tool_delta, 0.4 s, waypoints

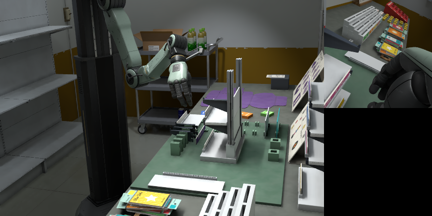R 85 474 1595, 23 97 -9, -31 -2 -95, 14, tips 19 40 148, 30 73 150, 8 73 149, -13 48 79. Base. Camera 705, -1 30 95, 100 5 0

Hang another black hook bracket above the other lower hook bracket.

R391426587502520501500t500500500i500500500m500501500r500500500 B500500500
